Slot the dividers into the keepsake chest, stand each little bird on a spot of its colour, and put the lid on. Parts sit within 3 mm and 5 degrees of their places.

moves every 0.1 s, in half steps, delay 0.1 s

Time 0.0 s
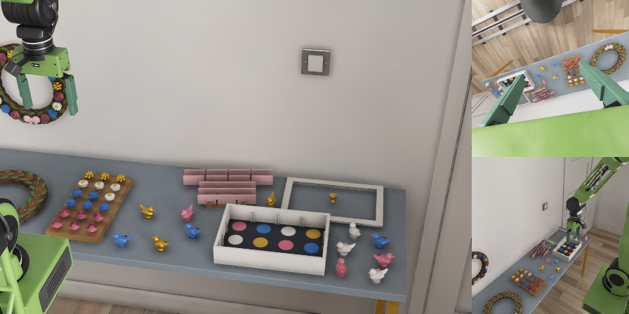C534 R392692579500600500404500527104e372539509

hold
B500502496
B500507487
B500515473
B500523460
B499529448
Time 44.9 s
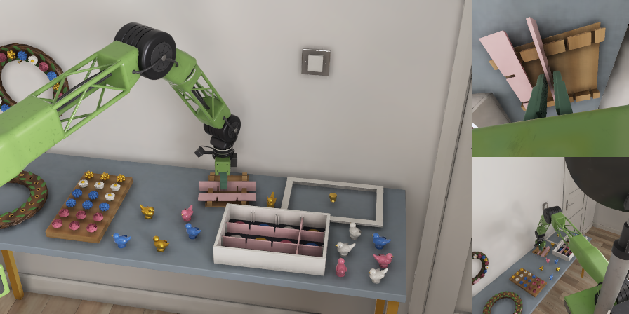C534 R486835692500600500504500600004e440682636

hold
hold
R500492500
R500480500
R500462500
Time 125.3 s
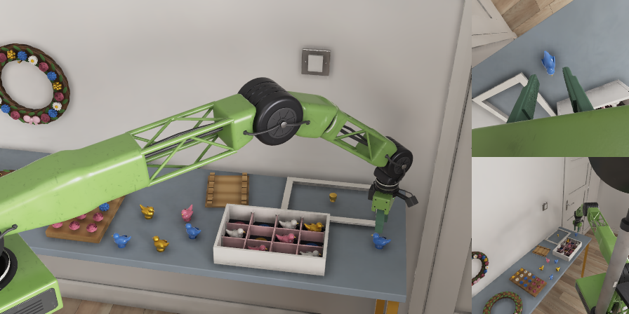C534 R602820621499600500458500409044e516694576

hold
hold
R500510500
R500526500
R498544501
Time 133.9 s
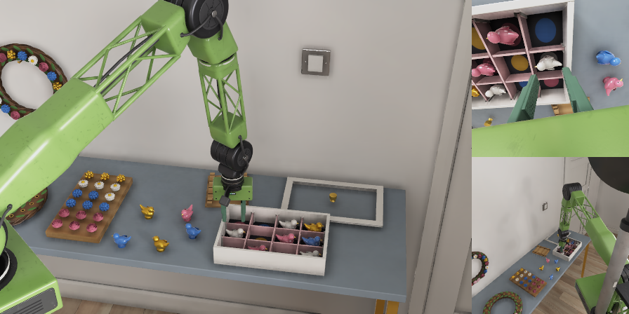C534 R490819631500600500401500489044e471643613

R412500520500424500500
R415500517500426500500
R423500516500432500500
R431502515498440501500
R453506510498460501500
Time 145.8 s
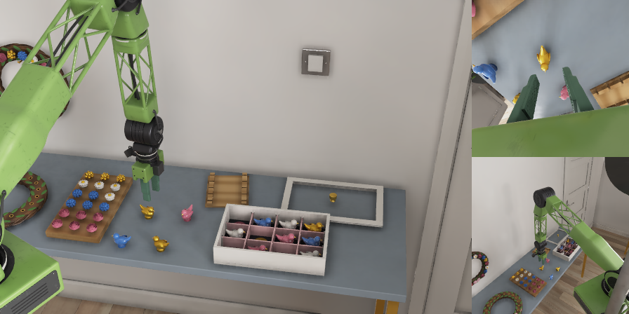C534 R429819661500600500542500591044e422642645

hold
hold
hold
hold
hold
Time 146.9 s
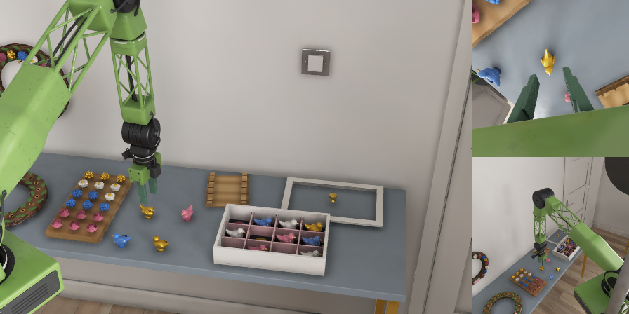C534 R428820661500600500544500590044e422643646

R494538500502520499500
R494548500502518499500
R496554499500510500500
R498554501500504500500
R497540499
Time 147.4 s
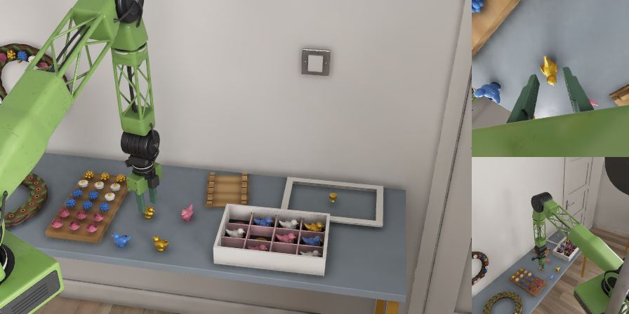C534 R427832660500600500556500583044e423655650

R500524500
R500510500
hold
hold
R500498500500500500475
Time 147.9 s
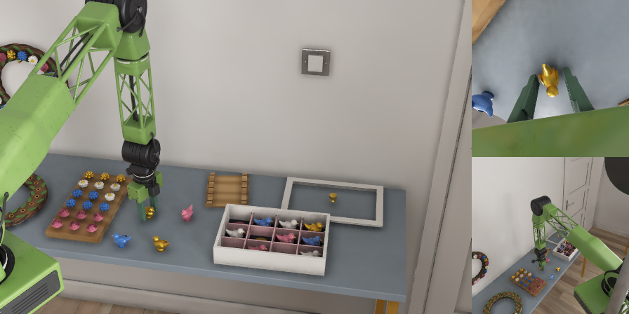C534 R427837660500600500556500583044e423658651

hold
R500500500
hold
hold
hold
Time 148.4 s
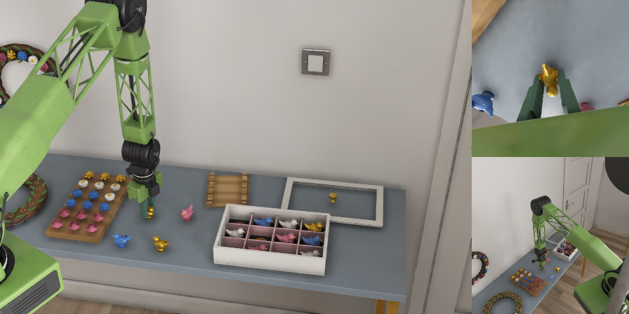C534 R427837660500600500556500583026e423658651

R500498500
R500486500
R500466500
R500438500
R503420497
R516422492500498500500
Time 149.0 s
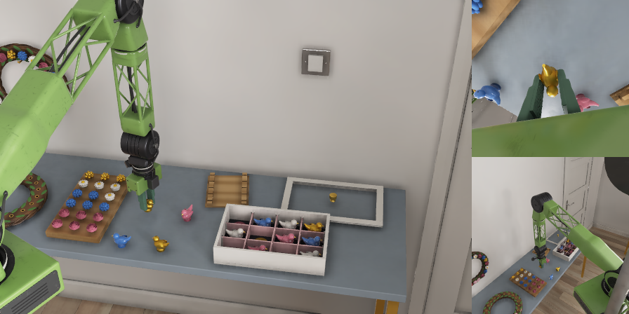C534 R427825660500600500556500583026e422647647

R535438486500494500500
R561466475498492501500
R583488465498490501500
R595498463500488500500
R596500460500486500500
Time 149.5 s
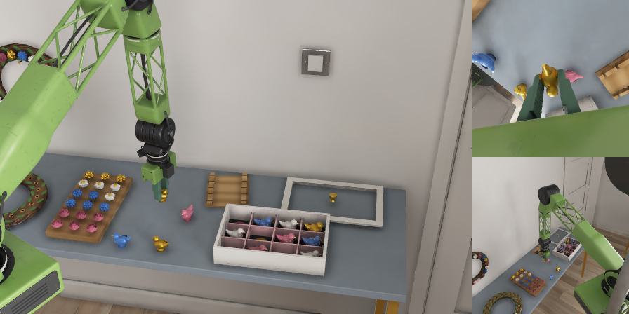C534 R445816653500600500549500587026e436639637

R596500458500486500500
R596500460500488500500
R596500460500488500500
R596500460500488500500
R596500460500488500500
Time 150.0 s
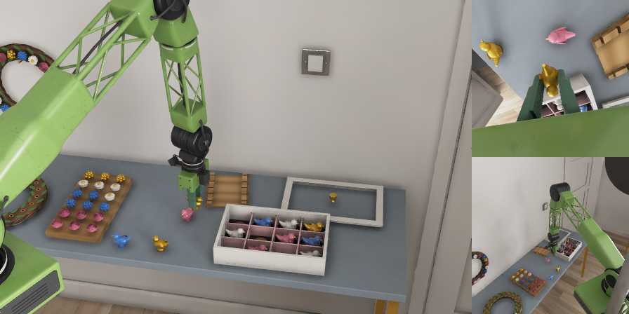C534 R471816643499600500538500592026e457640624

R596500460499486498500
R594500459501486497500
R594500461502488499500
R596500458500488500500
R596500460500488500500
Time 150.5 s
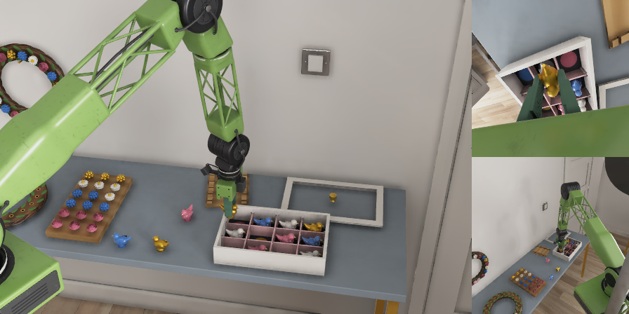C534 R497816632500600500526500596026e474642609

R587500463500488500500
R575502467499490498500
R552508480499494498500
R526512491500496500500
R509510497
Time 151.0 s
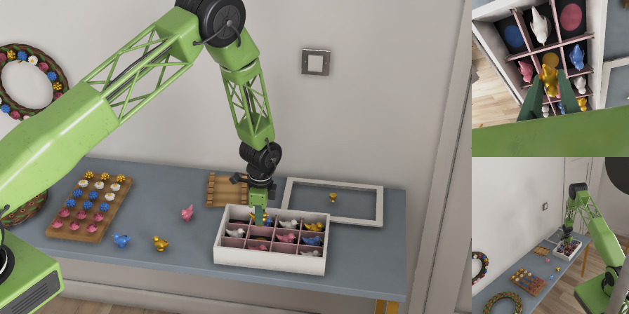C534 R514818625500600500519500598026e485645600

hold
hold
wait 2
R498512501
R498528501
R501544502
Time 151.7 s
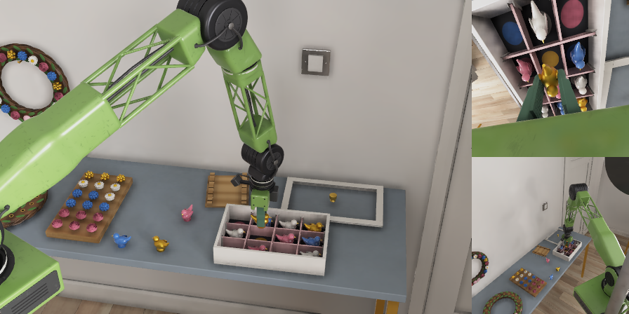C534 R514820625500600500519500598026e486648601

R501552502
R500554500
R500548500
R500534500
R500522500
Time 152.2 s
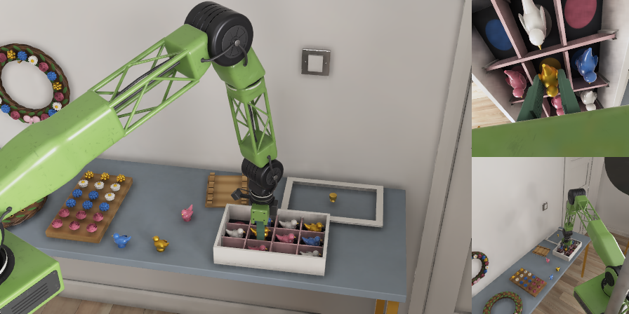C534 R514833625499600500519500598026e489660604

R500510500
hold
hold
R500500500
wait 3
R500500500500500500510
R500500500500500500505
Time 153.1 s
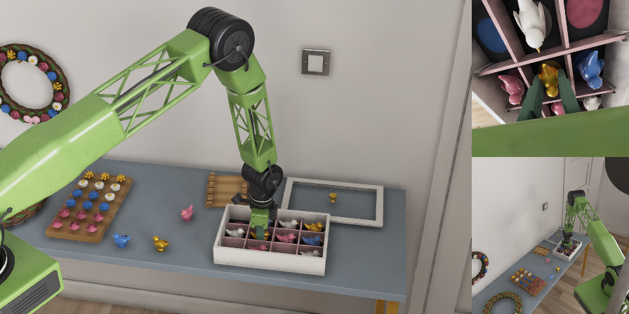C534 R514835625500600500519500598026e489661604

hold
hold
R500494500
R500480500
R500458500
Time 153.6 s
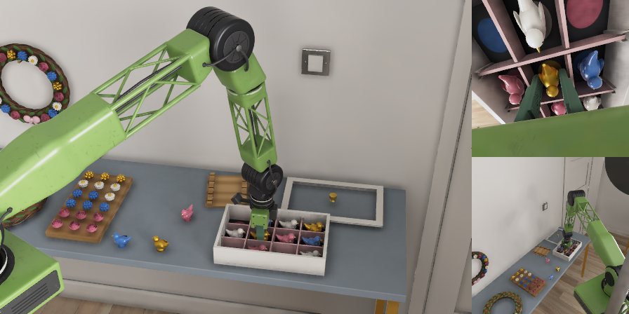C534 R514834625500600500519500598031e489659604

R500432500
R491426505500494500513
R471448514500482500500
R451476530500470500500
R428492542500456500500
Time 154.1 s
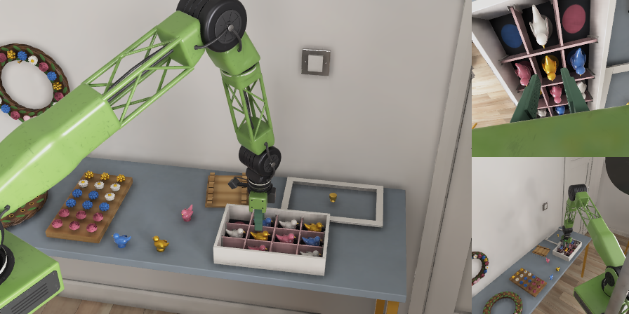C534 R510819628500600501510499600044e482646604

R411498550500446500500
R405500554500442500500
R405500554498442501500
R405500554500442500500
R405500556500442500500
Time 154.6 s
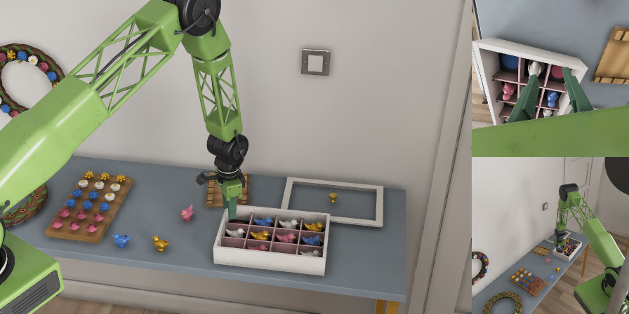C534 R486819641500600500459500591044e464644620

R406500554500442500500
R408500553500444500500
R417500548500448500500
R433502538500458500500
R457508523501474502500
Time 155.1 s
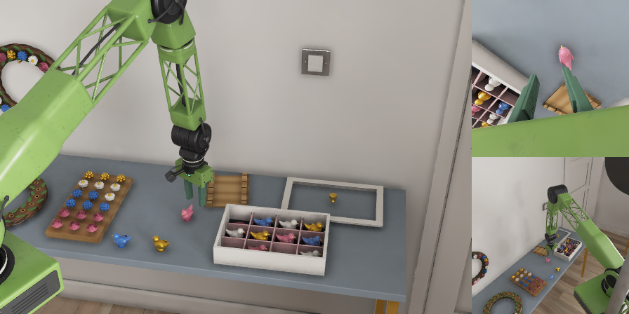C534 R462819655501600500419500559044e446643633

R479512512501488502500
hold
hold
R500500500500500500500
hold
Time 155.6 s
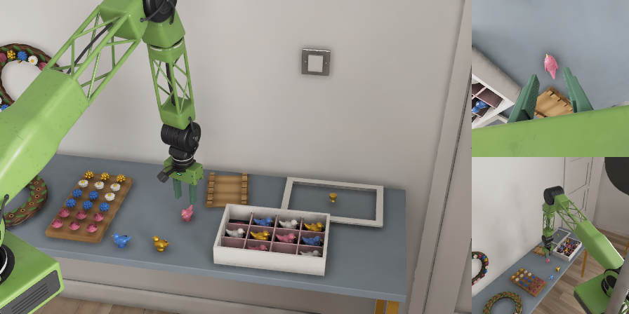C534 R457820657500600500415500552044e444644635

R500500500
R500502500
R500514500
R500530500500498500500
R500548500
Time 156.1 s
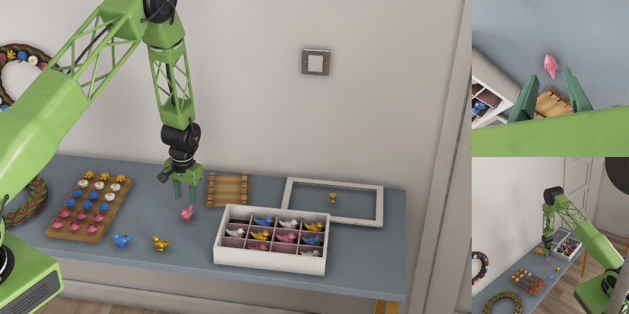C534 R457822657500600500414500552044e445647636

R500556500
R500554500
R499544498
R500528500
R500516500500500500475
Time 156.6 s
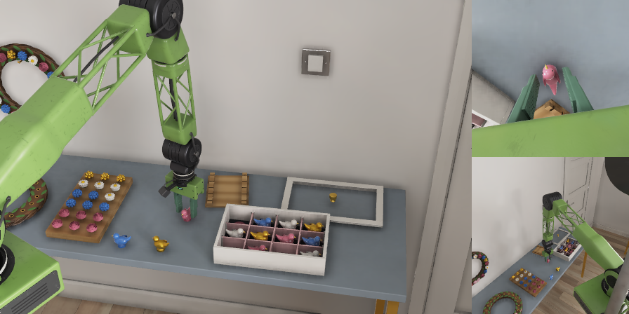C534 R457836657500600500414500551044e447659639

R500506500
hold
hold
hold
hold
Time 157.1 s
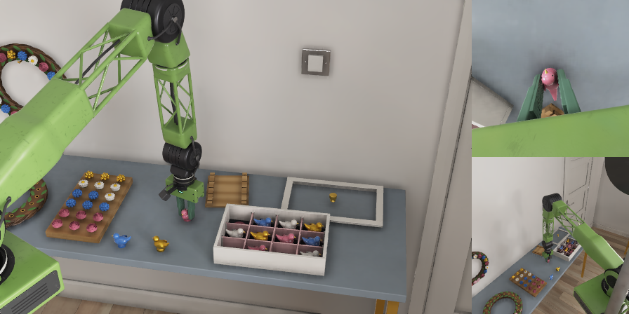C534 R457837657500600500414500551025e447660640

R500494500
R500478500
R500456500
R500428500
R504416499498492501500
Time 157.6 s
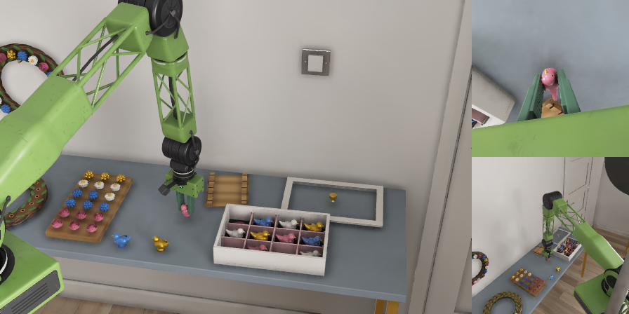C534 R457828657500600501414500551025e446651637

R517426494498476501500
R533450491500460500500
R544478487500444500500
R552494484500432500500
R554500483500428500500
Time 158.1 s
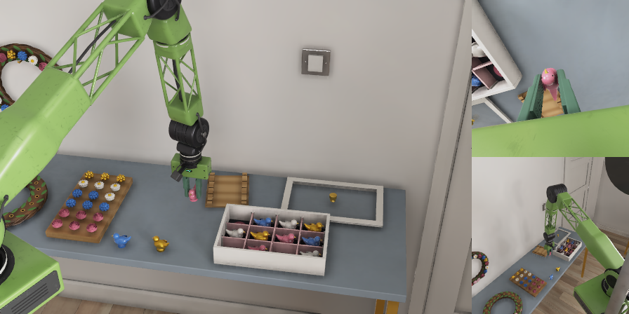C534 R466816654500600500401500511025e450641629

R555500483500428500500
R553500482500426500500
R555502483500426500500
R555500483500428500500
R554500483499428498500
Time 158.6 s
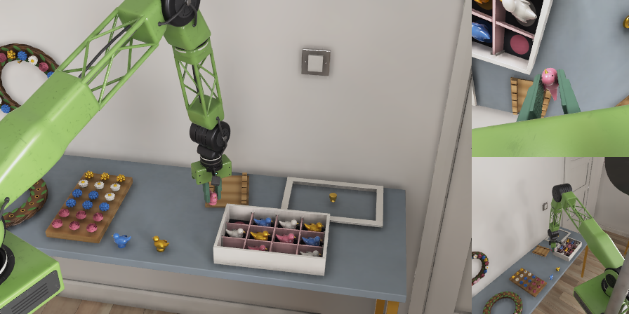C534 R481816650499600500416499446025e460643623

R554500483501428497500
R554500483500428500500
R554498483500428500500
R552500484500432500500
R538506489500450500500
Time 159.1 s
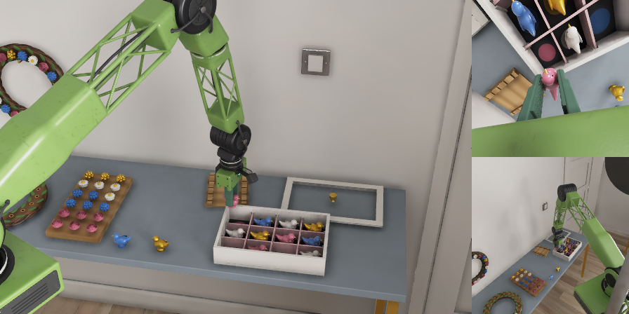C534 R496816646500600500468500405025e469644616

R521514493500470500500
R508512499
hold
hold
R499512498500498500500
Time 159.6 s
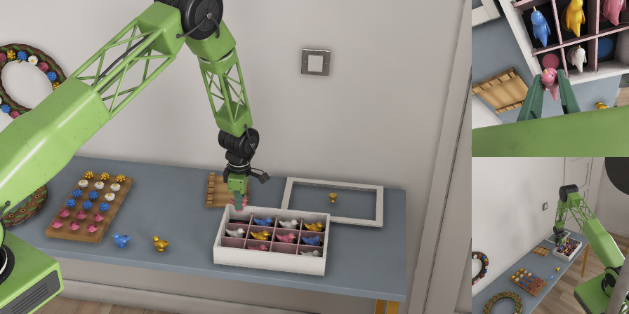C534 R499818645500600500481500402025e471647615

R501528497
R502544499
R500552500
R500554500
R501548502
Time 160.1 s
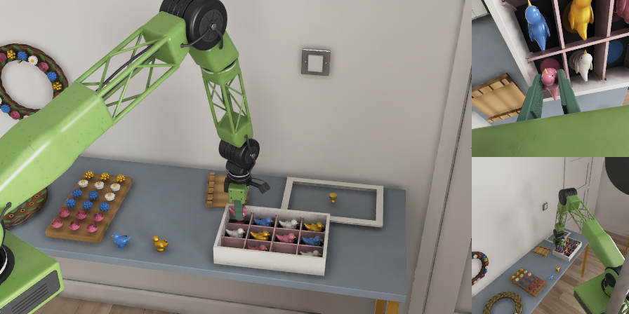C534 R499830644500600500482500402025e474657618

R500534500
R500522500
R500510500
hold
hold
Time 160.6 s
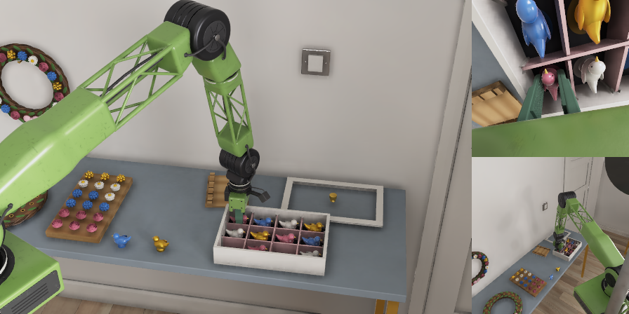C534 R499835645500600500482500402025e475662619

R500500500500500500510
R500500500500500500506
hold
hold
R500492500
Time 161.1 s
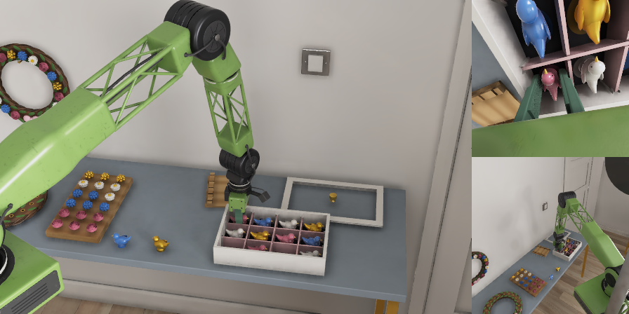C534 R499835645500600500482500402031e475662619

R499478498
R499454498
R498430501
R488428496500502500513
R469450490500506500500
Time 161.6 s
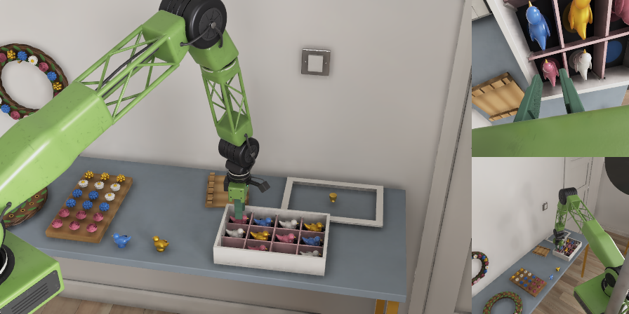C534 R498822644500600500481500402033e472649616

R442478480500510500500
R418492471500512500500
R405498465500514500500
R401500465500516500500
R399500465499516503500
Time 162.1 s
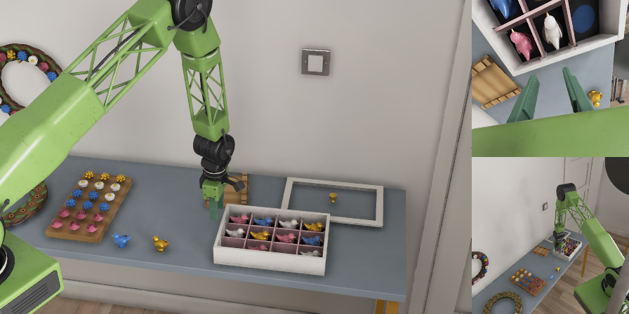C534 R477819636501600501469501405044e463642620

R399500465499514503500
R401500465500514500500
R401500465500516500500
R403500466498516501500
R410500468499514503500
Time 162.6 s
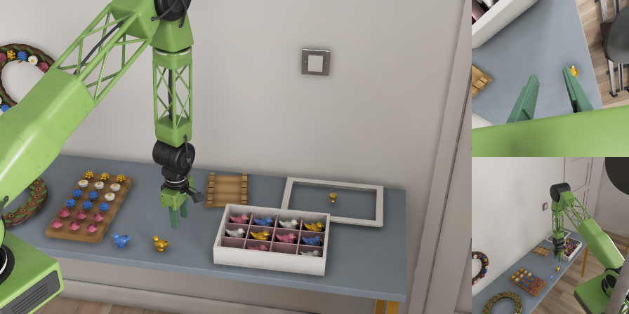C534 R447819625501600500455500411044e451640628

R430504476501510502500
R459510485
R481512494498502501500
hold
hold
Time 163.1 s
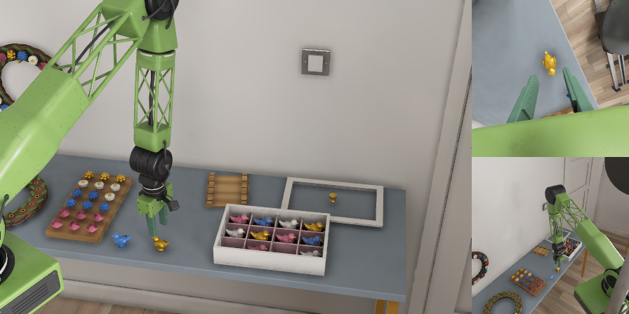C534 R439820622500600500451500413044e446642633

R502500499
hold
R500506500
R500516500500498500500
R500534500
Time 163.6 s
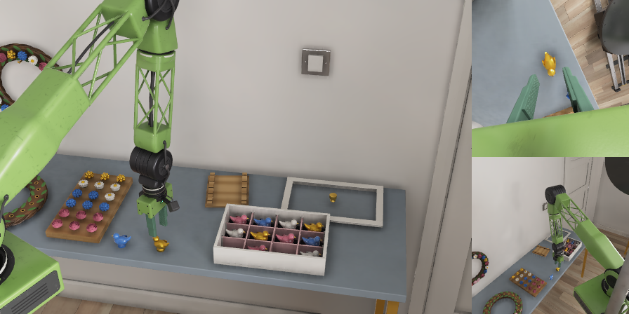C534 R439822622500600500452500412044e446644633

R503550501502498499500
R503556501
R500552500
R499542498
R500528500
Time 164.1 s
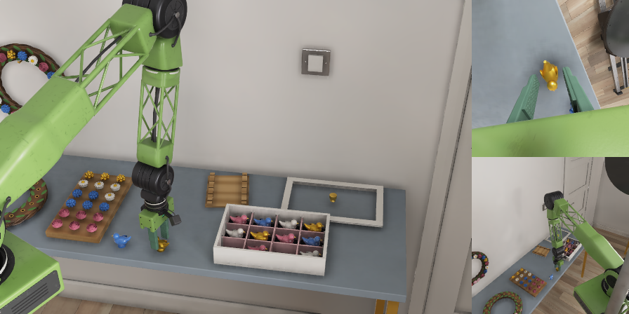C534 R439835622500600500453500412044e449658637

R500514500500500500475
hold
R500500500
hold
hold
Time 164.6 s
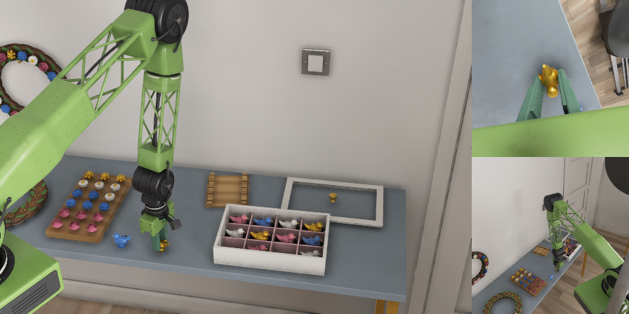C534 R440837622500600500453500412026e450660638

hold
R500490500
R500474500
R500448500
R500420500
R509414497498510501500
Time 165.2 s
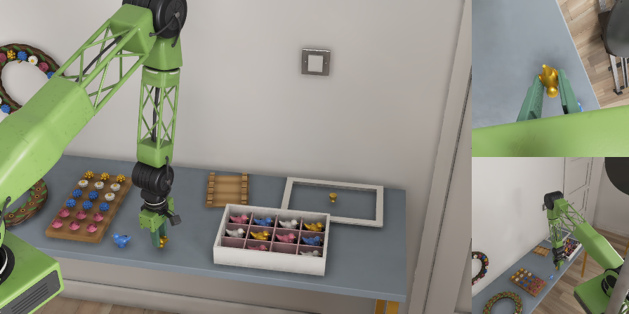C534 R440829622500600500453501412026e448648635

R529432492498526501500
R552460490500544500500
R572484488500564500500
R584496486500576500500
R587502482500578500500
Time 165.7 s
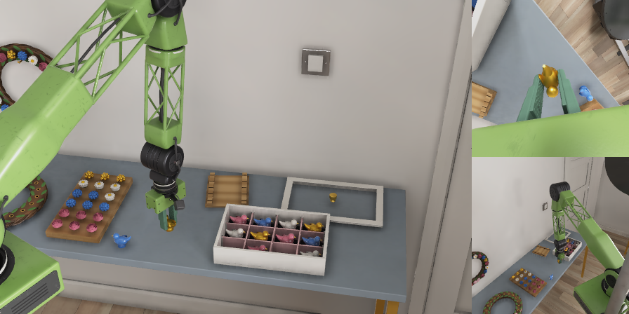C534 R452816620500600500422500437026e457637622

R587500482500578500500
R587500482500578500500
R587500482500578500500
R587500482499578498500
R578500486501570497500
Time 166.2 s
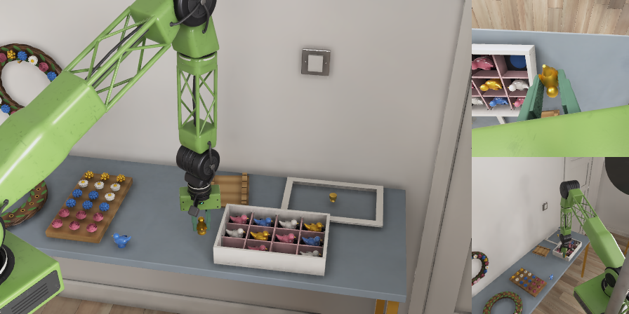C534 R478816615500600500401500513026e472638609

R559500488502554499500
R545500491500542500500
R542500492500538500500
R550500491500544500500
R568500487499560498500
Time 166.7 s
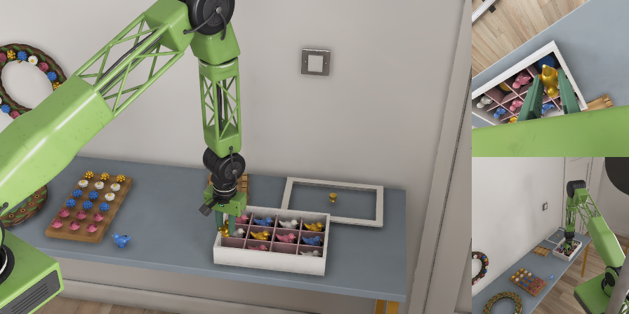C534 R491816613500600501414499551026e480639601

R583500484499574498500
R593500480497584499500
R595500480500584500500
R589500482500582500500
R583500484500578500500
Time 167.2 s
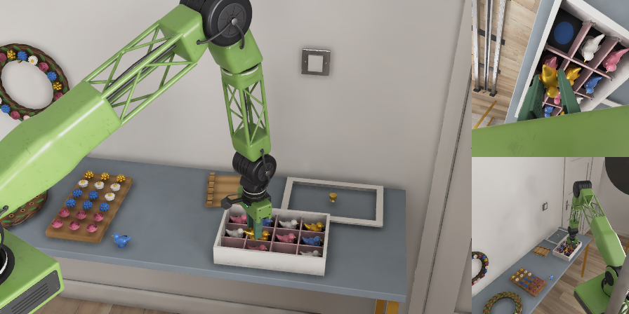C534 R514816609500600500467500594026e491642590

R578500486499570498500
R563504486499556498500
R540510493502536499500
R518514496502518499500
R506508500
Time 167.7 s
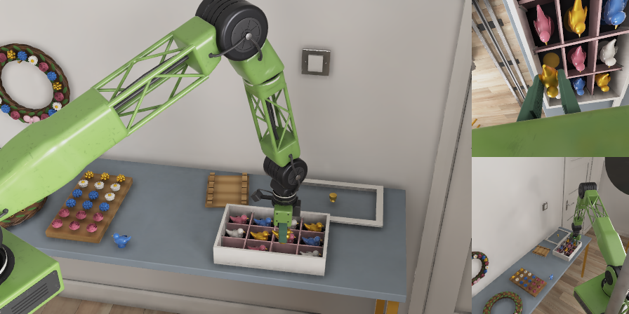C534 R530818606500600500517500598026e497646584

hold
hold
hold
R498512501
R497528503498500501500
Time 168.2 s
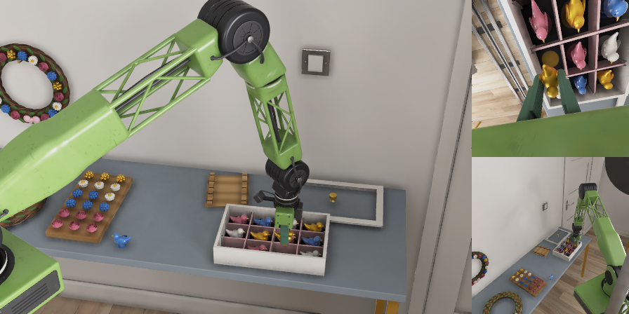C534 R530819606500600500518500598026e497647585

R499544503
R501552502
R499552498
R500546500
R500534500
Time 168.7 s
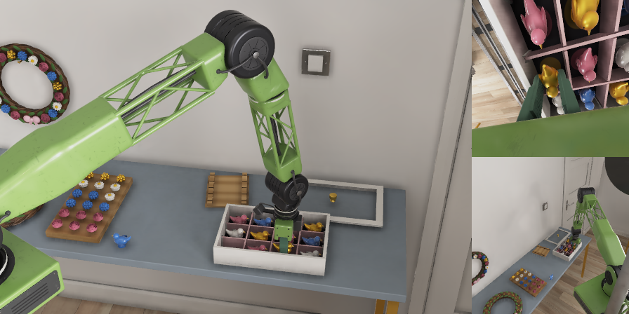C534 R530832606500600499519501598026e500659587

R500522500
R500510500
hold
hold
R500500500500500500510
R500500500500500500505
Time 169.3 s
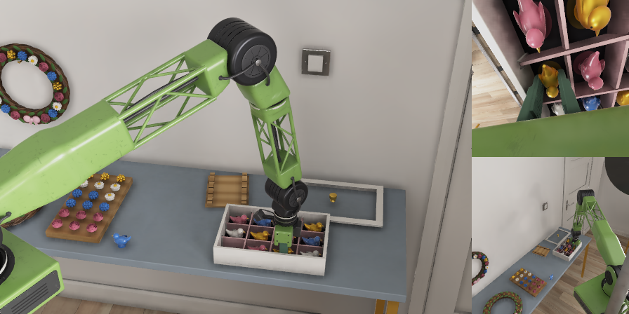C534 R530835606500600500518500598026e501661588

hold
hold
R500498500
R500486500
R498466501
R498440501
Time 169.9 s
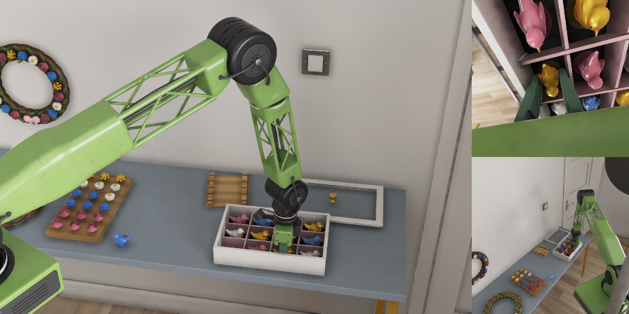C534 R530833606500600500518500598031e500658587

R496426501500500500513
R476440504
R452464508
R427484515500498500500
R407494518500496500500
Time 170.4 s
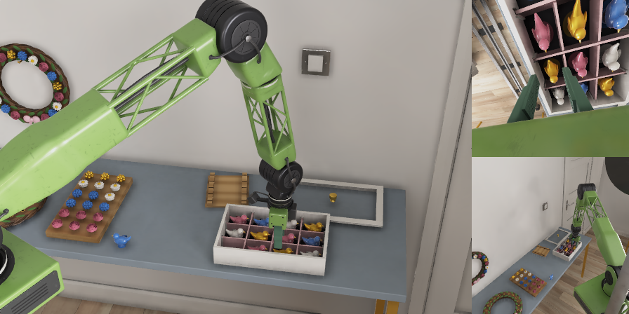C534 R523819608500600500518500598044e493645589

R397500521
R395500522500498500500
R395500520501496502500
R395500520
R397502519
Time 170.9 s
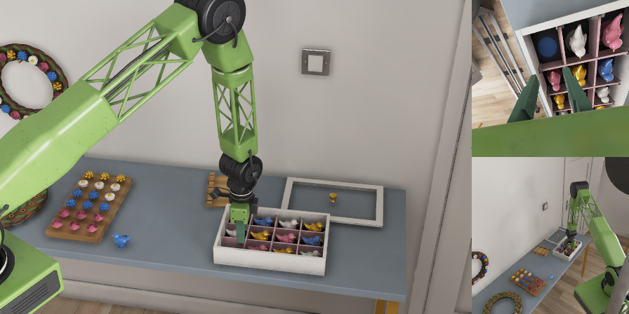C534 R495818613500600500515500599044e480641603

R397500519498498501500
R395500520500496500500
R395500520500496500500
R397500519
R397500519501496502500
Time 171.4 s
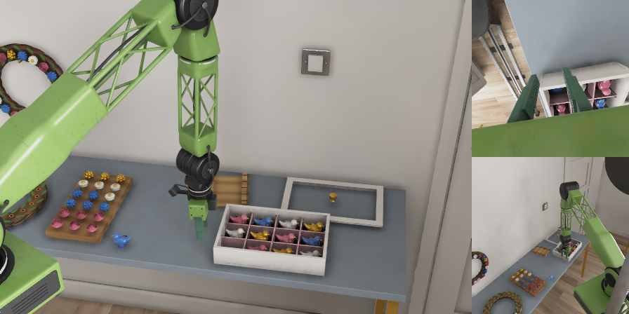C534 R463819618501600500513500599044e463640618

R395500520
R395500520498496501500
R397500521
R397500519500498500500
R397500519501498502500
